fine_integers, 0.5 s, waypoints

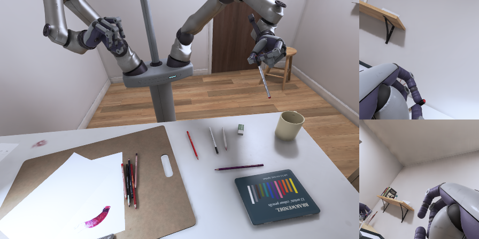R 548 -131 380, 58 69 -45, 37 27 89, 0, tips 17 35 113, 24 67 114, 6 37 98, -11 30 88. L 725 255 305, 43 -82 -38, -90 -33 -29, 0, tips 17 -41 113, 24 -58 114, 6 -32 79, -11 -28 71. Camera 1182 -85 542, -75 13 -64, 24 97 -9
54808,-13096,38032,9631,22407,14463,0,1695,3545,11252,2450,6657,11416,550,3661,9829,-1088,3045,8761,72453,25473,30538,17575,-14964,14355,0,1654,-4117,11337,2368,-5796,11414,550,-3193,7907,-1102,-2802,7054

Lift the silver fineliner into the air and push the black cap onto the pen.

54343,-16402,38048,10022,22070,14300,53,1688,3547,11245,2484,6660,11413,550,3601,9791,-1087,3050,8777,77432,31949,27346,20691,-11196,12827,0,1779,-5013,10733,2271,-5222,11113,550,-3191,7890,-1103,-2821,6996
